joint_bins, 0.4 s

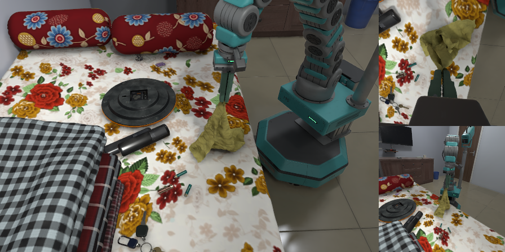R joints -16 12 2 8 -4 36 129, 632 119 240, 6 1 -100, -89 46 -5, 2. Torso joints 211. Camera 1035 641 771, -34 -62 -70, -87 49 -1

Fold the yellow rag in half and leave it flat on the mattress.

128 128 128 128 128 128 128 0 128
